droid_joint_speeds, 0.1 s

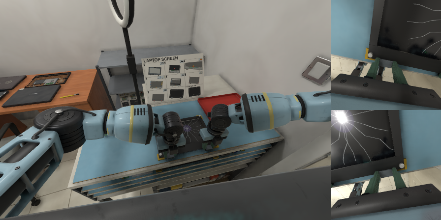R joints 101 50 -122 113 80 -63 59, 377 -262 35, -3 -1 -100, 8 -100 1, 35. L joints 86 0 -103 86 -100 77 -87, 361 -70 37, -4 1 -100, 9 -100 -1, 35. Torso joints 511. Base. Head -8 45. Camera 103 -11 588, 70 -10 -71, -14 -99 0

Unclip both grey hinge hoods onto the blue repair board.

[0.03, 0.05, 0.00, 0.10, -0.10, -0.01, 0.08, 0.77, 0.04, 0.03, 0.02, 0.09, -0.03, 0.01, 0.06, 1.00, 0.001, 0.000, 0.000, 0.00, 0.00, 0.00]
